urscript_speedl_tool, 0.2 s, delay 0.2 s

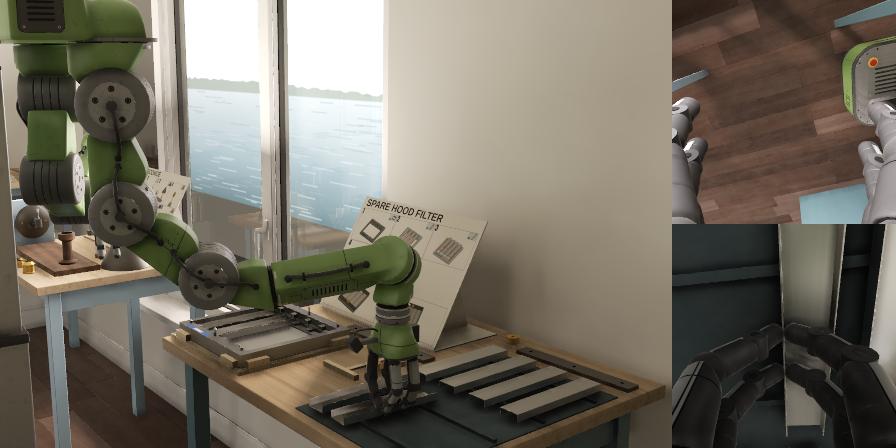R 95 601 1395, 0 100 0, -53 0 85, 0, tips 18 -7 147, 18 8 147, -18 8 147, -18 -8 147. L -571 477 2072, 0 100 0, 31 0 -95, 126, tips 18 74 147, 18 -74 147, -18 -74 147, -18 74 147. Base. Camera 626, 0 20 98, 100 0 0

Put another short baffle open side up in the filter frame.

speedl(in_tool([-0.001, -0.001, -0.022, 0.00, 0.00, 0.00]), a=5) # right
rq_move(254) # right
set_thumb([0.000, 0.052, -0.034]) # right
set_index([0.000, -0.066, -0.053]) # right
set_middle([0.000, -0.067, -0.054]) # right
set_ring([0.000, 0.068, -0.052]) # right
speedl(in_tool([0.000, 0.000, 0.000, 0.00, 0.00, 0.00]), a=5) # left
rq_move(0) # left
set_thumb([0.000, 0.000, 0.000]) # left
set_index([0.000, 0.000, 0.000]) # left
set_middle([0.000, 0.000, 0.000]) # left
set_ring([0.000, 0.000, 0.000]) # left
set_base([0.000, 0.000, 0.00])
